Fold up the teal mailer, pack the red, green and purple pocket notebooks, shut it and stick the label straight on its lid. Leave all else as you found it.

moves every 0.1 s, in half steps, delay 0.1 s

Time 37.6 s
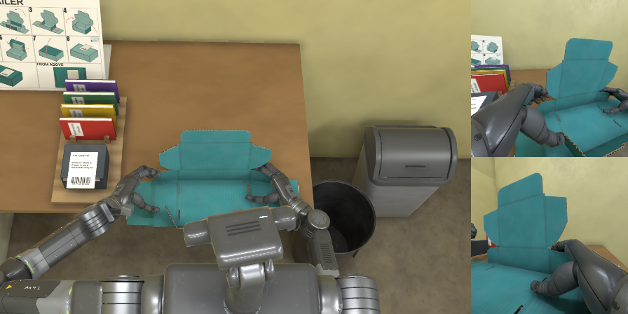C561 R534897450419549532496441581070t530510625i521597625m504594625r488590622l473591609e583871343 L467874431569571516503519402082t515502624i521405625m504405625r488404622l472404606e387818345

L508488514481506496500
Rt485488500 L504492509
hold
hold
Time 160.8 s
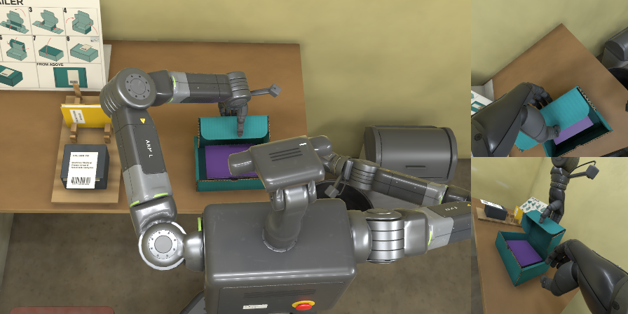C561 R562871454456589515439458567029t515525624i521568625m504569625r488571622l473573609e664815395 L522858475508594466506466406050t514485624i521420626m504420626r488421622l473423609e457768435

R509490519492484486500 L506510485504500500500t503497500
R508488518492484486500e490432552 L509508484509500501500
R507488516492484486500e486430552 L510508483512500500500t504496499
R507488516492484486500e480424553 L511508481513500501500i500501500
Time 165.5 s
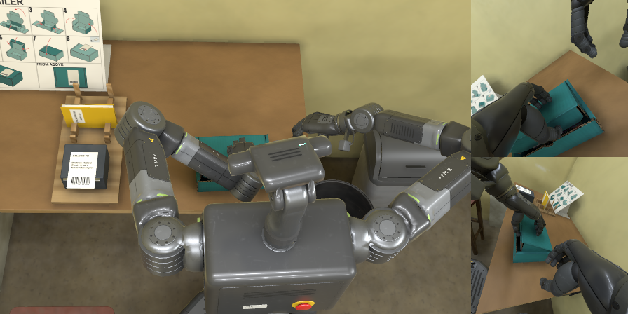C561 R569866464482598489412489547032t515523624i521570625m504570625r488571622l473573609e656789417 L529880457503596526507526404057t517487624i521418626m504414626r488419622l473422609e460805438

R498498499 L501504494498502499500t499491500i500503500m500504499
Li500504500r500501499
L500502496498500499500r500501500
hold
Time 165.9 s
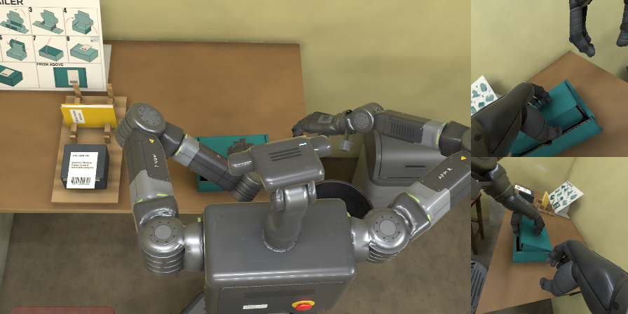C561 R569866465482598489412489547032t515523624i521570625m504570625r488571622l473573609e655789417 L529880457504596526507526404056t516486625i521418626m504414625r487419621l472420609e460805438

Lt500493499
L499502497496500500500t500496500i500502500m500503500
L500500493491500499500t500499500i500501500m500501500r500501500
L500498488485500498500t500501500i500499500m500499500r500499500l500499500
L499500486480500498500t500501500i500499500m500499500r500499500l500498500
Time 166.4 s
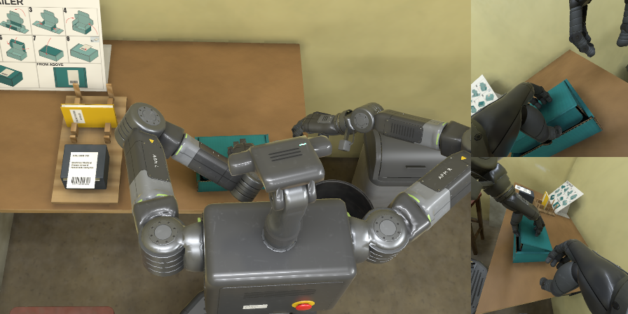C561 R569866465482598489412489547032t515523624i521570625m504570625r488571622l473573609e655789417 L529880456503597523507523403058t516488625i521417626m504412626r487419622l472420609e460805437

L498500487478500498500t500501500i500498500m500499500r500498500l500497500
L499502490475500499500t500502500i500498500m500498500r500497500l500497500
L499506495473500498500t500503500i500496500m500498500r500496500l500496500
L498510496472500497500e488490497
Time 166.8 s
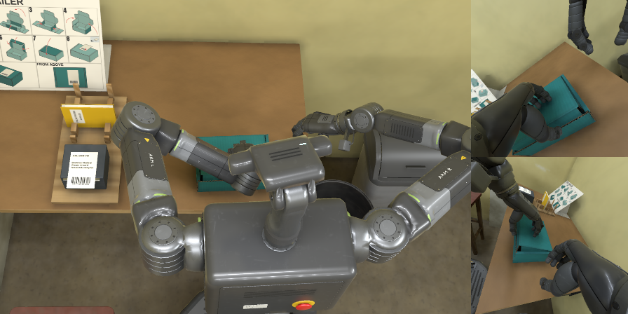C561 R569866465482598489412489547032t515523624i521570625m504570625r488571622l473573609e655789418 L530880454504600508507507401064t516490625i521414626m504408625r487416622l472416609e457803437

L498510499476500497500i500498500e489490498
L498510499483500497500e494494499
L498512499488500497500m500502500
hold
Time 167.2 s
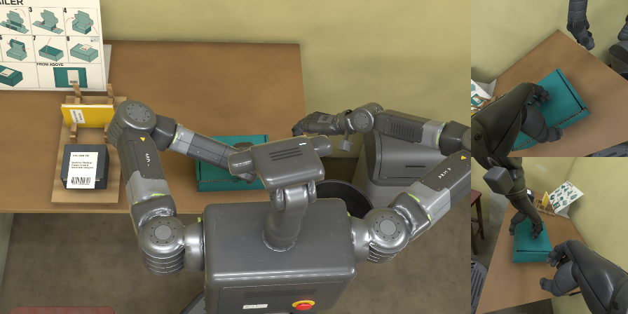C561 R569866465482598489412489547032t515523624i521570625m504570625r488571622l473573609e655789418 L530882454506600492507492401067t516491625i521412626m504407625r487414622l472414609e455802437

L498506496496500500500m500502501
hold
hold
L499498495t499498500i500503500m500505501r500504500l500504500
L497488494t499492500i500508500m500510501r500510500l500509500
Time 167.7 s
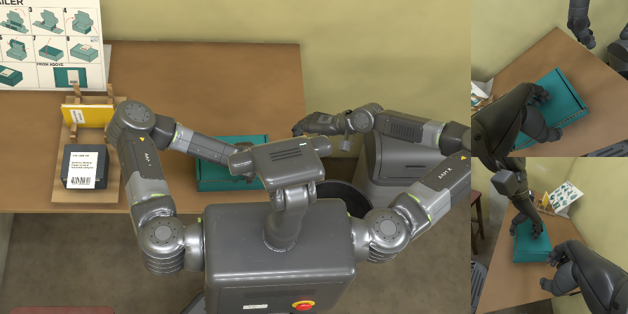C561 R569866465482598489412489547032t515523624i521570625m504570625r488571622l473573609e655789418 L530882454506599491507491401067t516491625i521412626m504407625r487414622l472414609e455801437

L490474494501500498500t500490500i500511500m500512500r500512500l500512500
L477460496509500501500t500490500i500511500m500512500r500512500l500511500
L444462497521500503500t500490500i500512500m500512500r500511500l500506500
L415470499534500506500t500491500i500512500m500512500r500505500l500505500e439480478
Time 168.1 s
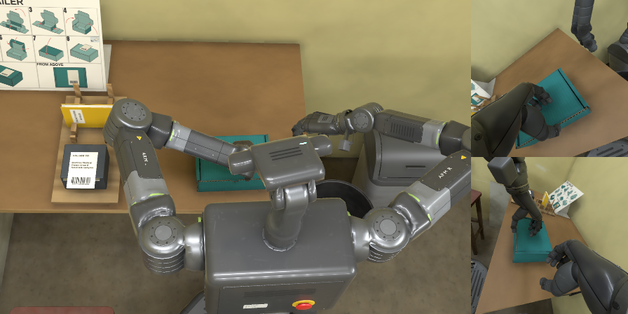C561 R569866465482598489412489547032t515523624i521570625m504570625r488571622l473573609e655789418 L527877453505600495507495400044t515481625i521424626m504421626r487428622l472427609e450798435

L392482499544498508500t500497500i500506500m500511500r500504500l500504500e429488470
L382486500548498510500t500496500i500504500m500506500l500503500e420504458
L375490496549498508500t500498499i500503499m500500499e391536429
L369492490545500506500t500491498i500505499m500500499e370560389
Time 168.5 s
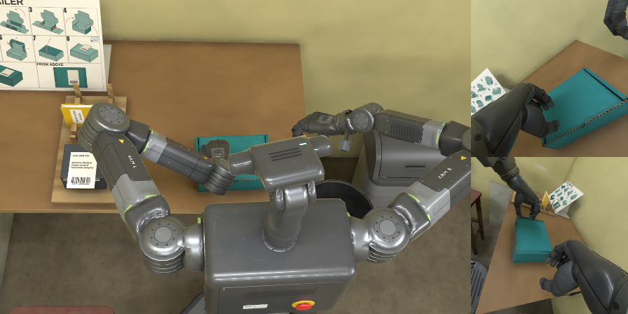C561 R569866465482598489412489547032t515523624i521570625m504570625r488571622l473573609e655789417 L502873455500596529507529404026t515474625i521434626m504432625r487433622l472432609e433799426

L361494481544498505500t500498500i500501500m500502500e361564351
L354492472539498504500e369542321
L353494467537500503500e391512311
L354494460535500504500t500501500i500499500e416488311
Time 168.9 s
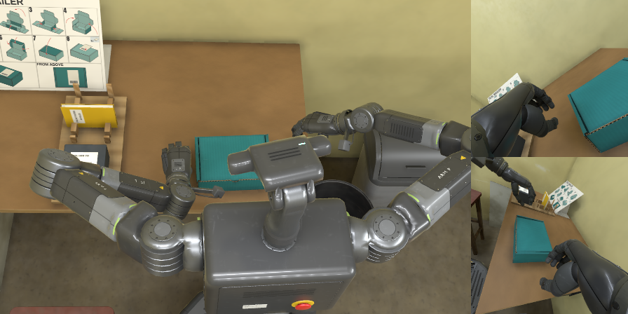C561 R569866465482598489412489547032t515523624i521570625m504570625r488571622l473573609e656789417 L477871452497586551507551414022t515472624i521435626m504434625r487433622l472432609e407808392

L360494446528502503500e443460329
L368492432521504503500
L377492421515504502500
L383492415512504500500
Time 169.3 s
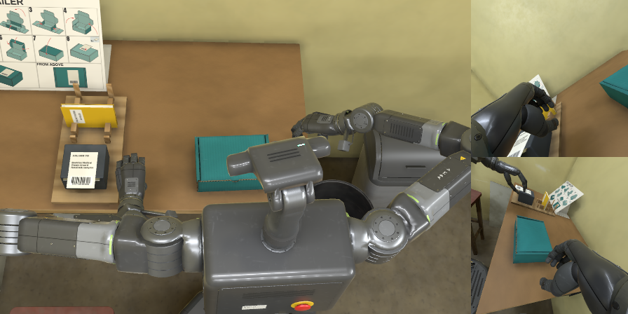C561 R569866464483598489412489547032t515523624i521570625m504570625r488571622l473573609e655789418 L448870440496575566504566425023t515472624i521434625m504434625r487433622l472432609e398797360

L387492412509506501500
L395492418509506501500
L423494438507504500500
L449496461
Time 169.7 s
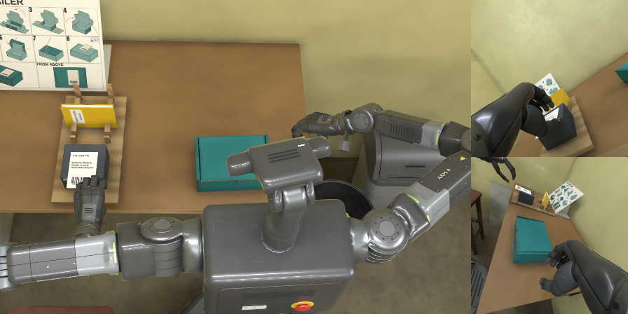C561 R569866464483598489412489547032t515523624i521570625m504570625r488571622l473573609e655789418 L426868423498570571501571430023t515472624i521434625m504434625r487433622l472432609e400785342

L477498484
hold
hold
hold
